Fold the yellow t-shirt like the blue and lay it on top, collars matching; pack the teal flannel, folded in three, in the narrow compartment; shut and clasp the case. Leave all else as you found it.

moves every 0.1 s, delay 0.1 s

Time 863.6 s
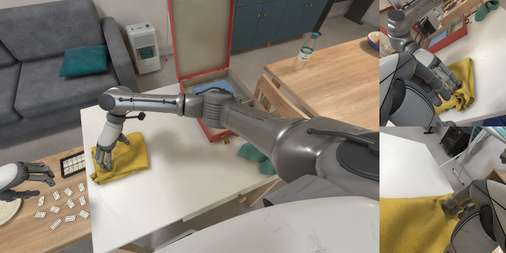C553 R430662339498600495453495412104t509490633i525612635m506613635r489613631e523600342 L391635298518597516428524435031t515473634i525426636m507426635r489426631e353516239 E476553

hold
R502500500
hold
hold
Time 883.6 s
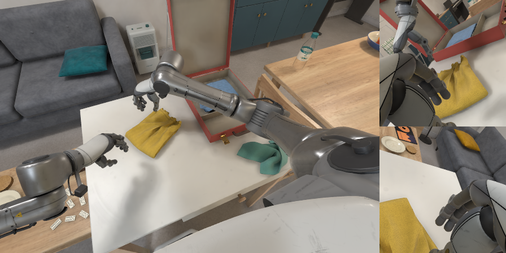C553 R456641380501600501402501517034t515526634i525576635m507577635r489577631e558609341 L439643329515596525452529417035t514475634i525423636m507423635r489423631e356587237 E476553

R484501487500486499500i500501500 L516501510498498502500
R484501486500486499500 L516501510498498501500
R486501487499486499500 L515502509498498501500
R486501488499486499500 L515502508498499501500
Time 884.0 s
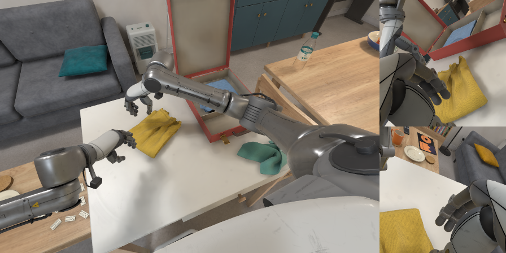C553 R450642375503600501400503500036t514525634i525577635m507576635r489577631e553607342 L445644333513596523453526415035t514475634i525423636m507423635r489423631e359589244 E476553

R487503489500486499500 L514503508498499501500
R487504488500486499500 L513504508498498501500
R488505489500486499500 L512504507499498502500
R489504489500486499500 L512504507499498502500e509503517
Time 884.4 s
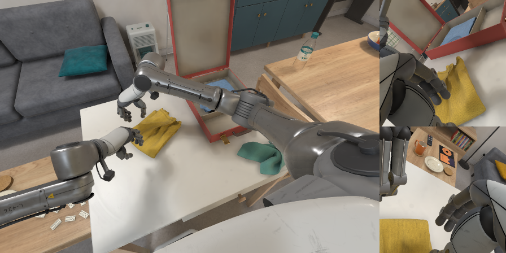C553 R444644370505600501403505477036t514525634i525577635m507576635r489577631e545604345 L451646337511597520455523414035t514475634i525423636m507423635r489423631e364592252 E476553

R488506488500486499500 L513506507498499501500
R487509487500486499500 L514508508498499501500
R487513487500486499500 L513510507
R488515488501486499500 L511512506499499501500
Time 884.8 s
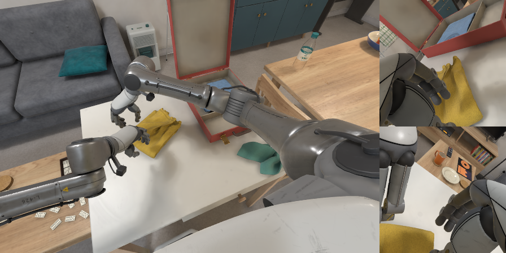C553 R439648366506600502410506458036t514525634i525577635m507576635r489577631e538602345 L456650340509598518456520412035t514475634i525423636m507423635r489423631e368594259 E476553

R490516489501487499500 L509514505
R493517490501488499500 L507514504499499500500
R495515492500489499500 L505512502
R497513495500491500500 L503510501
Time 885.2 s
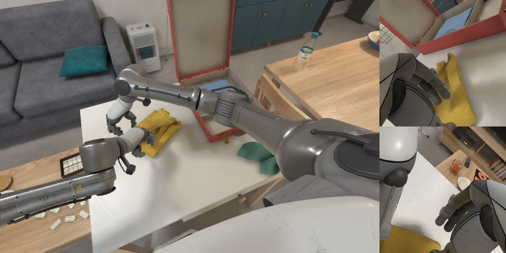C553 R435655362507600504419508442036t514525634i525577635m507576635r489577631e531602344 L458655342509598516457518411035t514475634i525423636m507423635r489423631e372599260 E476553

R499509496500493500500 L502507500500500501500
R501506497501496500500 L501504499
hold
R501500499
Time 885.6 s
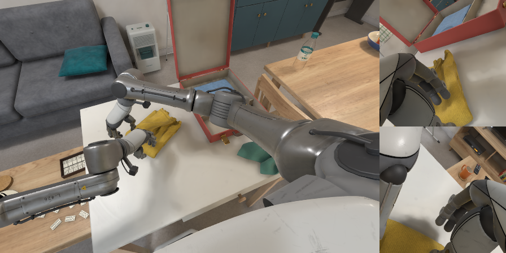C553 R435658361507600505423509437036t514525634i525577635m507576635r489577631e529602343 L459658342508598516457518411035t514475634i525423636m507423635r489423631e373600260 E476553

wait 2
L501500500
R501500499
R501504500 L501504499
R501507500 L500509499
R502506500 L500513499
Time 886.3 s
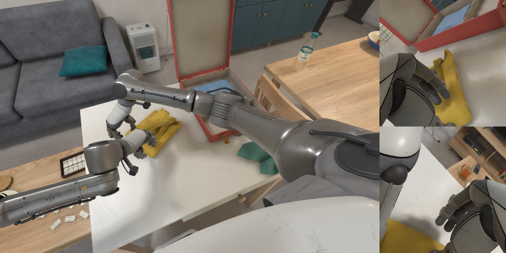C553 R435659362507600505423509437036t514525634i525577635m507576635r489577631e528602343 L459659342508598516457518411035t514475634i525423636m507423635r489423631e374601260 E476553

R502505499 L501512499
R502505500 L501512498
R501505500 L501511498
L501508499
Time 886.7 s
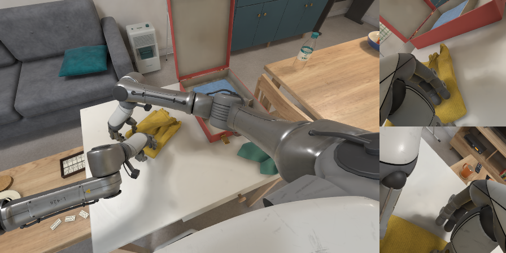C553 R435662362507600505423509437036t514525634i525577635m507576635r489577631e528603342 L459665342508598516457518411035t514475634i525423636m507423635r489423631e375605258 E476553

R500499499 L501504499
R501499499 L500502499
R501500499
R501502500
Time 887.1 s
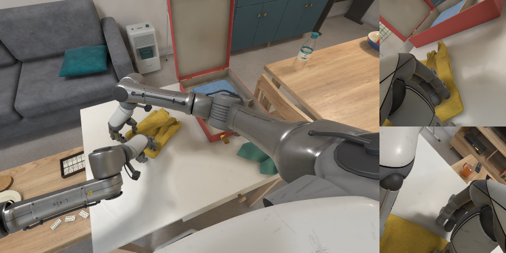C553 R435663362507600506423509437036t514525634i525577635m507576635r489577631e528603342 L459666342508598516457518412035t514475634i525423636m507423635r489423631e375605258 E476553

R501502500
R501503499 Li500501499
R501503499
R501502500 Lt500501501
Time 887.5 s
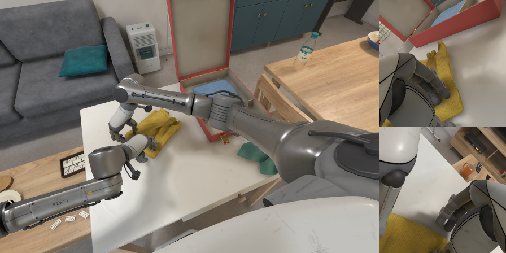C553 R435664362507600505423509437036t514525634i525577635m507576635r489577631e528604342 L459666342508598516457518411035t514475634i525423635m507423635r489423631e375605258 E476553

R501502500 Lm499500501
hold
Lt500502500
hold
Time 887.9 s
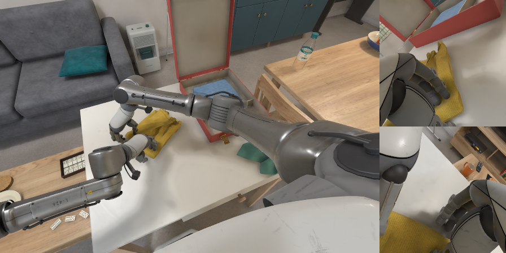C553 R435665362507600506423509437036t514525634i525577635m507576635r489577631e528604342 L459666342508598516457518411035t514475634i525423635m506424636r489423631e375605258 E476553

Li499501501
hold
Lm501500500
hold
Rt500501500i500498500m500499500r500498500 Lt500500501i500503500m501503500r500502500
R502499500t501504500i500495500m500495500r500495500 L501502500t501496500i501507499m500506499r500505500
R503500501r500495500 L502502502t501495500r500505500
R503500501t501504500i500495500m500495500r500495500 L502502503t501494500i500506500m500506500r500505500
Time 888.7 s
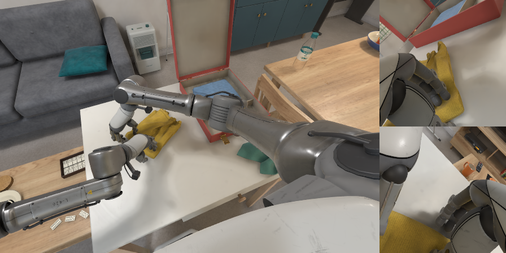C553 R435665362507600506423509437031t515527634i525574635m507574635r489574631e528604342 L459665342508598516457518412031t514474634i525427636m507427635r489426631e376605259 E476553

R502499501t501503500i500495500m500495500r500495500 L502501503t501495500i500505500m500505500r500505500
R502499501t500503500i500495500m500495500r500495500 L502501503t501496500i500505500m500504500r500505500
R503500501t501503500i500495500m500495500r500495500 L502501503t501495500i500506500m500505500r500505500
R503501501t501504500i500495500m500495500r500495500 L502502503t501495500i500505500m500504500r500505500
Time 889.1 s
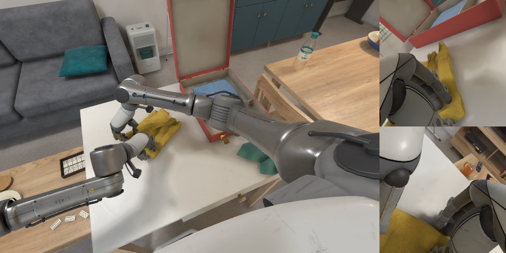C553 R436665363507600506423509437021t515530634i525568635m506568635r489568631e529604342 L459666344508598516457518412019t515469635i525433635m507433635r489433631e376605260 E476553

R503502501i500495500m500495500r500495500 L503502503t501494500i500505500m500504500r500505500
R503503501t501504501i500494500m500495500r500494500 L503502503t501493500i500506500m500505501r500505500
R503504501i500494500m500494500r500494500 L502502503t501492500i500506500m500504501r500505500
R503503501t501505500i500493499m500494499r500494500 L502502503t502491499i500506500m500505500r500506500
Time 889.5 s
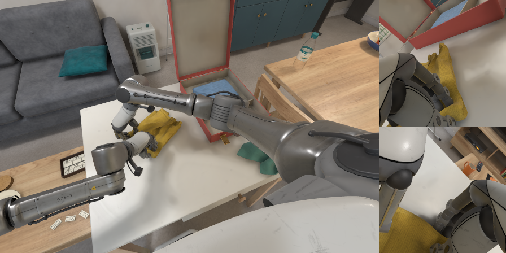C553 R437666364506600506423509437014t516533635i525563636m507563636r489561632e529604342 L460665346508598517457518412010t516466636i525440636m507439636r489439632e377605261 E476553

R504503501t501507500i500491499m500493499r500494500 L503503503t501495499i500507500m500506500r500506500
R503502501t501507499i500493499m500493499r500494500 L502503502i500507499m500506500r500506500
Rt501503499i499493498m500493499r500495499 Lm500506499r500506499
R502503500i499493498m500492499 L501503499t502488498i499504499m499502499
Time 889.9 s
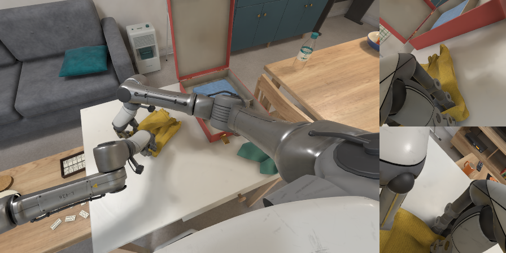C553 R437665364507600506423509437006t516536635i526557636m507558637r489554632e529604342 L461665347508598517457518412005t516467636i526446636m507444636r489445632e378605262 E476553

Rt501512497i498494498m499496498 Lt503479494i497508497m499504497
Rt502521494i497490496m499495496 Lt504471491i496512495m499506497
Rt503528491i496487494m499494495r500499500 Lt504469489i496513494m500508496
Rt503526491 Lt504470489
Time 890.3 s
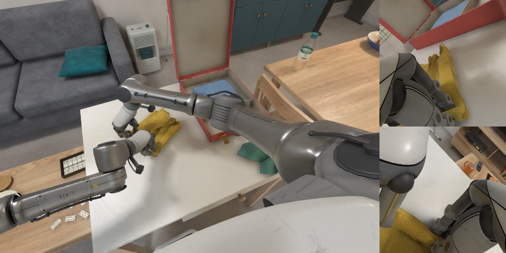C553 R437666364507600506423509437004t516536635i525555636m507557636r489552631e529604342 L461665347508598516457518412003t516465636i525447635m506444636r489447631e378605262 E476553

Rt503525491 L500502499t504470489
Rt503525491 Lt504470489
Rt503525491 Lt504471489
Rt503525491 Lt504471489
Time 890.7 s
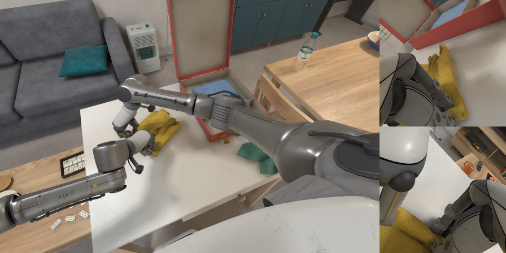C553 R437665364507600506423509437003t516537635i525556636m507558636r489552632e529604342 L461665347508598516457518412002t516464636i524446636m508445635r489447631e378605262 E476553

R501500499t503525491 L501500499499500500500t504471490
R502497499t503525491 L501498500t504471490
R502491500499500500500t503525491 L501493500t504471490
R502484501t503525491m499491496 L502487500499499501500t504471489r500501500
R502477502499500501500t503524491 L502480501498499501500t504471489
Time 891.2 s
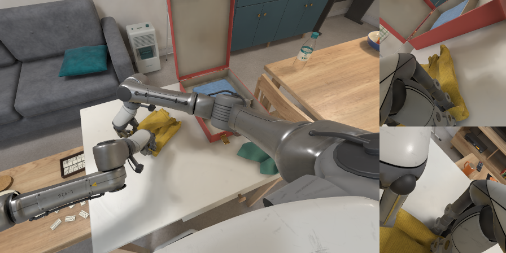C553 R438663364507600505423508437003t516538635i525556636m507558636r489552632e530603343 L461663346508598515457517411002t516463636i524445636m508445635r489448631e377603263 E476553

R504473502t503524491 L503475502498500501500t504471490
R505470503t503524491 L504474503498500501500t503472490
R504470504499500501500t503524491 L505473504498500501500t503472490
R506471506t503524491 L505473505498501501500t504471490i497515494e498476519
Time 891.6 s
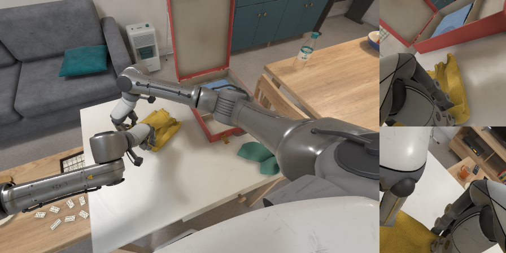C553 R439652365506600505423507437003t516538635i525556636m507558636r489552632e533599346 L462654347506599513457514411002t516463636i524445636m508445636r489448632e376596268 E476553

R507471507499501501500t503524491 L506474505498501501500t504471490e499475519
R508471509499502501500t503524491 L507475506498501501500t503472489
R509472510t503524491 L508475507498501501500t504471489
R510473511499501501500t503524491 L508476508498501501500t504471489
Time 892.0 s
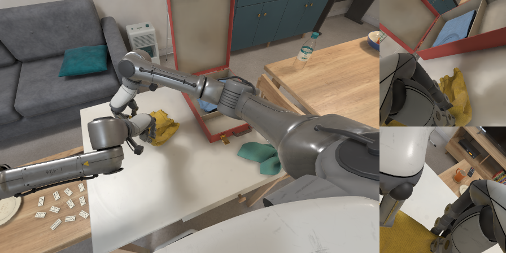C553 R441641369504600503422505438003t516538635i525556636m507558636r489552632e536595349 L464644350505599510456511411002t516463636i522445636m508445635r489448632e376587276 E476553

R510474512499501501500t503524491 L508476508498501501500t504471489
R510474512498502501500t503524491 L509475509498501501500t504471489
R511474513499503500500t503524491 L509474510498501501500t504471489
R512476514499504501500t503524491 L509476510498503501500t504471489
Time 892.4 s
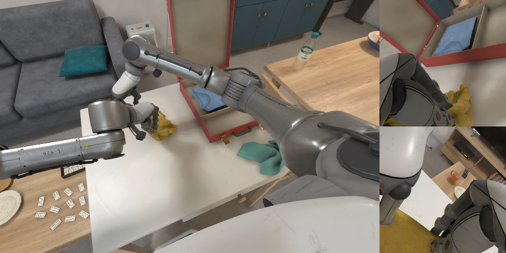C553 R445630374503600501420503440003t516538635i525556636m507558636r489552632e539590352 L467634354504600507454508411002t516463636i521445636m508445635r489448632e378578283 E476553

R512477516499505501500t503524491 L510477510498504501500t504471489
R513477516499506501500t503524491 L511477511498505502500t504471489e509471519
R513478517500506500500t503524491 L511478512498505502500t504471489e510470519
R514479518500506501500t503524491 L510478512498506501500t504471489
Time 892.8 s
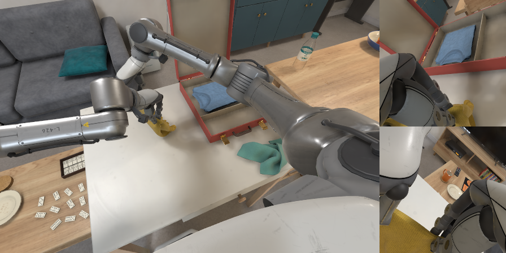C553 R450622380502600500416501445003t516538635i525556636m507558636r489552631e543587354 L471626358503600504450505414002t516463636i521445636m508445635r489448632e380571288 E476553

R513480518499506501500t503524491 L510479512498506501500t504471489
R513481518499507501500t503524491 L509479513498506501500t504471489
R512482517500507500500t503524491 L508480512498505501500t504471489
R511484516500508500500t503524491 L506481511498506500500t504471489
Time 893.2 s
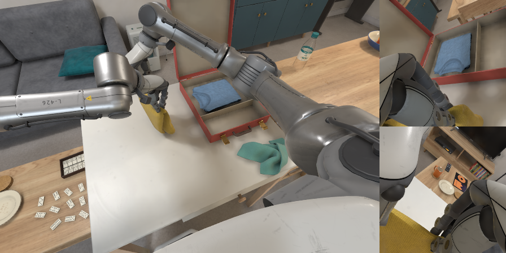C553 R456613388500600499411500454002t516538635i525556636m507558636r489552631e547581356 L475616364501600501442501419002t516463636i521445636m508445635r489447632e386557296 E476553

R509486514500509500500t503524491 L504483509499507500500t504471489
R508488512500509500500t503524491 L502486508500508500500t504471489
R508489511501509500500t503524491 L502487507500509500500t504471489
R508489511501508500500t503524491 L501487508500510500500t504471489
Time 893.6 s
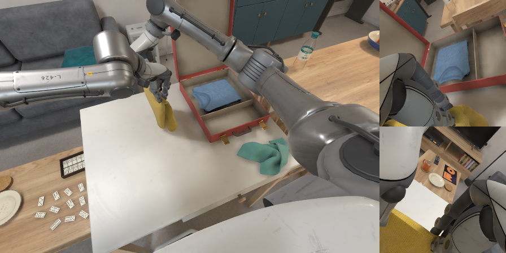C553 R460608394500600499406500465002t517539635i525556636m507558636r489552631e550579357 L476610368500600499433499425002t516463636i521445636m508445635r489447632e388550298 E476553

R508490511500508500500t503524491 L501487508501510500500t504471489
R508490512500508500500t503524491 L500487508501510500500t504471489
R507491511500508500500t503524491 L499488508500510500500t504471489
R506492509501507500500t503524491 L499489507500509500500t504471489
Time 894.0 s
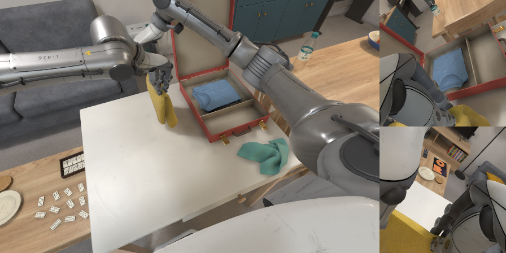C553 R462605399500600499403500475002t517539635i525556636m507558636r489552631e552578357 L477606372500600500424500435002t516463636i521445636m508445635r489447632e390546299 E476553

R505493507501506499500t503524491 L499491506500507500500t504471489i500516493
R503495504t503524491 L499494503500504500500t504472489
R501497502500502500500t503524491 L500495501500502500500t504472489
R500498500t503524491 Lt504472489i495514494
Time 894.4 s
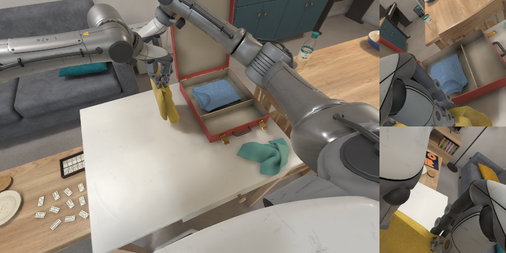C553 R465602403500600500401500483002t517539635i525556636m507558636r489552631e554576357 L477603375500600499418499443001t516463636i527447635m508444636r489448632e392544301 E476553

Rt503524491 Lt503472489
Rt503524491 Lt503472489
Rt503524491 Lt503472490
Rt503524491 Lt503472490
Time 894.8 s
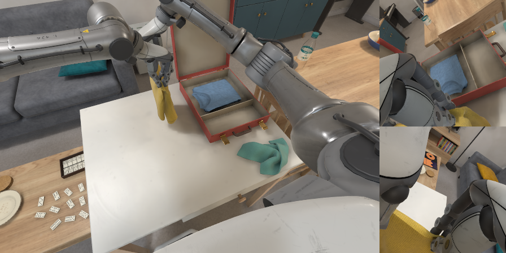C553 R465602403500600499401500484002t517539635i525556636m507558636r489552631e554576357 L477602375500600499418499443001t516462636i525446636m508444636r489448632e392544301 E476553

Rt503524491 Lt503472490
R499499497t503524491 L499499498t503472489
R498499497t503524491 L498499497t503472489
Rt503524491 Lt503472489
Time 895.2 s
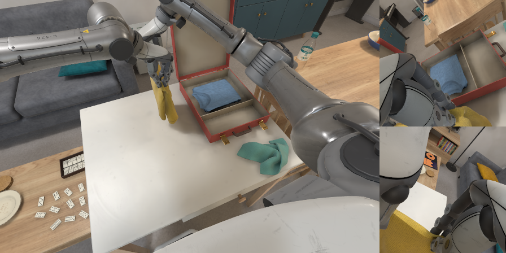C553 R465602403500600499401500484002t517539635i525556636m507558636r489552631e554576357 L477602375500600499418499443001t516462636i525446636m508444636r489448632e392544301 E476553

Rt503524491 Lt503472489
Rt503524491 Lt503472489
Rt503524491 Lt503472489
Rt503524491 Lt503472489
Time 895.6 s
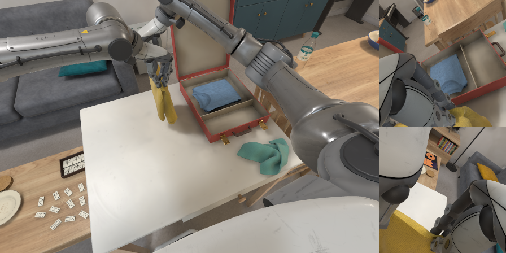C553 R464602403500600499401500484002t517539635i525556636m507558636r489552631e554576357 L476602375500600499418499443001t516462636i525446636m508444636r489448632e392544301 E476553

Rt503524491 Lt503472489
Rt503524491 Lt503472489
Rt503524491 Lt503472489
Rt503524491 Lt503472489
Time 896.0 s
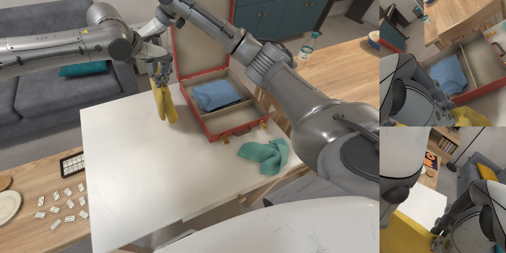C553 R464602403500600499401500484002t517539635i525556636m507558636r489552631e554576357 L476602375500600499418499443001t516462636i525446636m508444636r489448632e392544301 E476553

Rt503524491 Lt503472489
Rt503524491 Lt503472489
Rt503524491 Lt503472489
Rt503524491 Lt503472489
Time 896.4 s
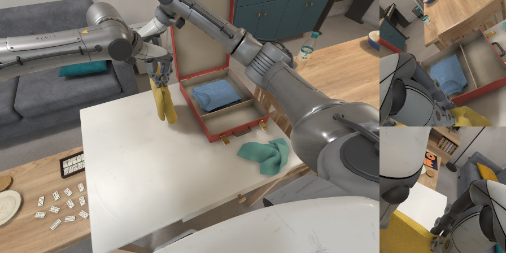C553 R464602403500600499401500484002t517539635i525556636m507558636r489552631e554576357 L476602375500600499418499443001t516462636i525446636m508444636r489448632e392544301 E476553

Rt503524491 Lt503472489
Rt503524491 Lt503472489
Rt503524491 Lt503472489
Rt503524491 Lt503472489
Rt503524491 Lt503472489
R499499498t503524491 Lt503472489
Rt503524491 L499499498t503472489
R498498497t503524491 L498499498t503472489 B500499500
R497498497t503524491 L496499497t503472489 B500497500
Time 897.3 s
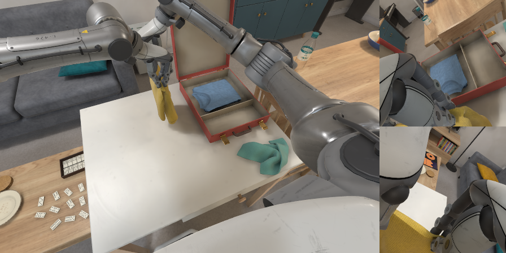C553 R464602403500600499401500484002t517539635i525556636m507558636r489552631e554576357 L476602375500600499418499443001t516462636i525446636m508444636r489448632e392544300 E476553

R495499496t503524491 L496499496t503472489 B501496499
R495499496t503524491 L496499496t503472489 B501495499
R494499496t503524491 L494499496t503472489e495498499 B501495499
R493499495t503524491 L492499495t503472489 B500493499
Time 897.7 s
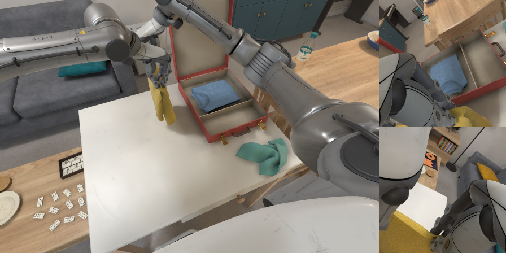C553 R462602402500600499401500484002t517539635i525556636m507558636r489552631e553576358 L475602374500600499418500443001t516462636i525446636m508444636r489448632e390543299 E476553

R492498493t503524491 L492498493t503472489 B501492499
R491498493t503524491 L492499493t503472489 B501492499
R490498494t503524491 L491499494t503472489 B501491499
R488499493t503524491 L488499493t503472489 B501490498
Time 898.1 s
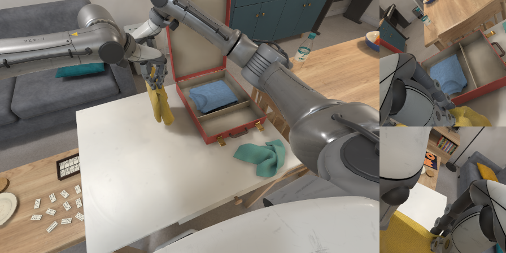C553 R459603400500600499401500484002t517539635i525556636m507558636r489552631e550577358 L471602372500600500418499443001t516462636i525446636m508444636r489448632e387543298 E476553

R488499492t503524491 L488499492t503472489 B501489498
R488499491500499500500t503524491 L488499491500499500500t503472489 B501488498
R487499491t503524491 L488499491t503472489 B502487498
R486498491t503524491 L487499491t503472489 B502487498
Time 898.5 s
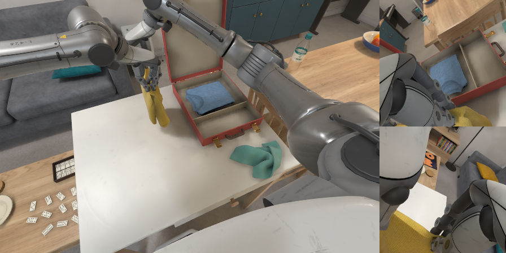C553 R455603398500600499401500483002t517539635i525556636m507558636r489552631e548577357 L467602370500600500418500443001t516462636i525446636m508444636r489448632e384543295 E476553

R486499491t503524491 L486499492t503472489 B502486498
R484499490t503524491 L484499491t503472489 B501485498
R484498489t503524491 L485499489t503472489 B502485498
R484498489500499500500t503524491 L485500489500499500500t503472489e489499490 B502484497
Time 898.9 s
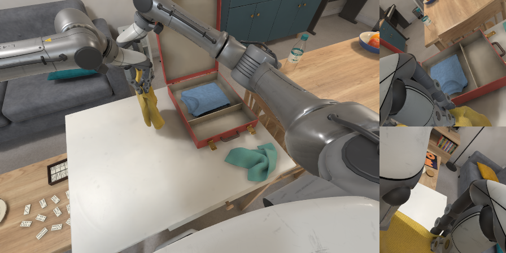C553 R448603394500600499401500483002t517539635i525556636m507558636r489552631e543577357 L460602366500600500418500443001t516462636i525446636m508444636r489448632e378543290 E476553

R483499489t503524491 L484499489t503472489e489497489 B502484497
R483500490t503524491e485497500 L483499490t503472489 B502483498
R483500489t503524491 L483499489t503472489 B502483498
R482497489t503524491 L482498489t503472489 B502482497
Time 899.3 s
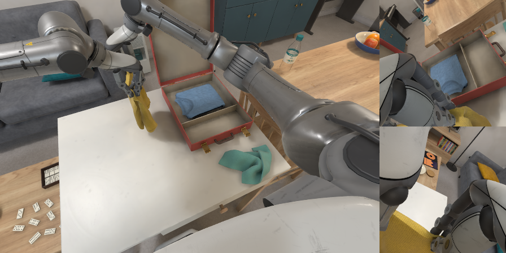C553 R441602390501600499402501482002t517539635i525556636m507558636r489552631e538576357 L454602362500600500419500442001t516462636i525446636m508444636r489448632e373541285 E476553

R483500488500499501500t503524491 L483500488499499500500t503472489 B502482497
R483498488t503524491 L483499488t503472489 B502482497
R482499488t503524491 L482499488t503472489 B502482497
R482499488t503524491 L482500488t503472489 B502482497
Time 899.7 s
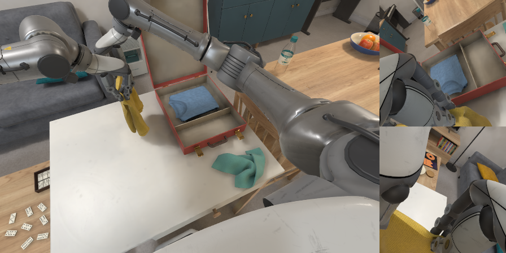C553 R433602386500600499402500481002t517539635i525556636m507558636r489552631e533576356 L446602358500600499419500441001t516462636i525446636m508444636r489448632e368541279 E476553

R482499487t503524491 L482499488500499500500t503472489 B502482498
R482499488501499500500t503524491 L483499489t503472489 B502482498
R482499488t503524491 L483499488t503472489 B502482497
R482498488t503524491 L483499488t503472489 B502482497
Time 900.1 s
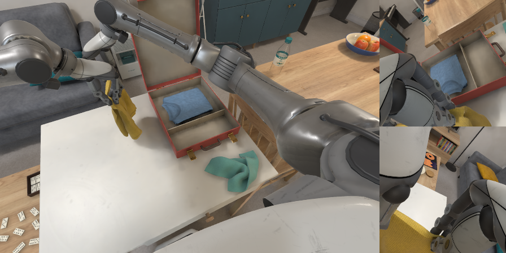C553 R426602381500600499402500480002t517539635i525556636m507558636r489552631e527576355 L439602354500600500420500441001t516462636i525446636m508444636r489448632e363541272 E476553

R483498488t503524491 L483499489t503472489 B502482497
R483499488t503524491 L484499489500499500500t503472489 B502482497
R484499489500499500500t503524491 L484499489t503472489 B502483497
R484499489t503524491 L485499489t503472489e494495488 B502483498
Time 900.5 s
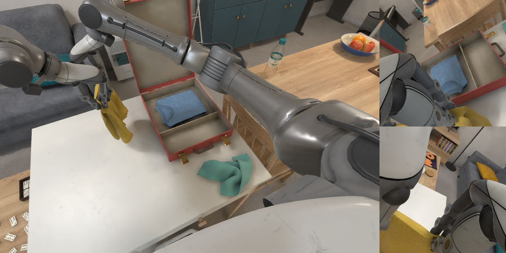C553 R419602378500600500402500480002t517539635i525556636m507558636r489552631e521575354 L432602350501600500420500440001t516462636i525446636m508444636r489448632e359541266 E476553

R484498489t503524491 L485500489t503472489e494496488 B502484498
R485499489t503524491 L485499489500499501500t503472489 B502484498
R486498490t503524491 L486498490t503472489 B502485497
R487500489500499501500t503524491 L487499490t503472489 B501485498
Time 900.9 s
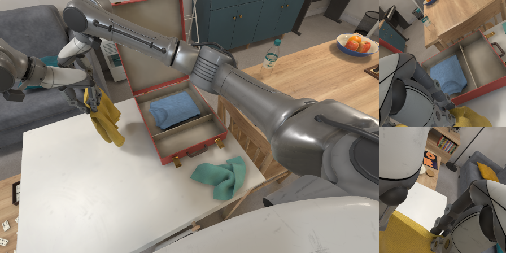C553 R412602373501600499402500479002t517539635i525556636m507558636r489552631e515574352 L425602346500600500420500440001t516462636i525446636m508444636r489448632e356539260 E476553

R488499491t503524491 L488499491t503472489 B501486498
R488499490t503524491 L488499491t503472489 B502486498
R488498491t503524491 L489499491499499500500t503472489 B502487498
R489499492t503524491 L489500492t503472489 B501488498
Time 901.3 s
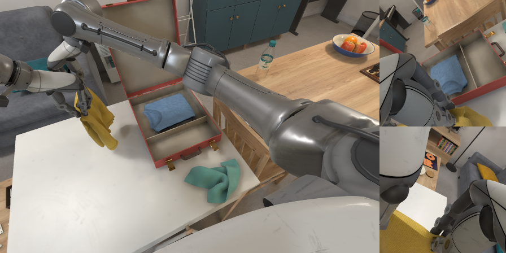C553 R405602369500600499402500478002t517539635i525556636m507558636r489552631e509574350 L419602342500600500421500439001t516462636i525446636m508444636r489448632e354539254 E476553

R490499492t503524491 L490500493t503472489 B501489498
R492498493t503524491 L491499492t503472489 B501489498
R492498493t503524491 L493498493t503472489 B501490499
R493499494500499500500t503524491 L494498495t503472489 B501491499
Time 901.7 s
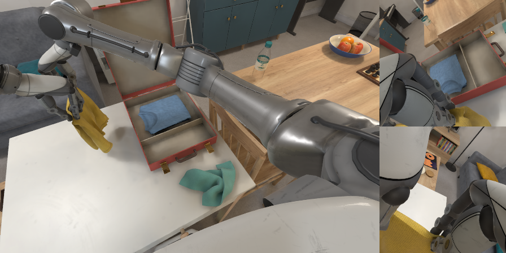C553 R401602367500600499402500478002t517539635i525556636m507558636r489552631e506573348 L415602339500600499421500439001t516462636i525446636m508444636r489448632e352539250 E476553

R494499494t503524491 L494499495t503472489 B501492499
R495499495t503524491 L494500495t503472489 B501493499
R496498496t503524491 L496499496t503472489 B501494499
R496498496t503524491 L497499496500499500500t503472489 B501495499
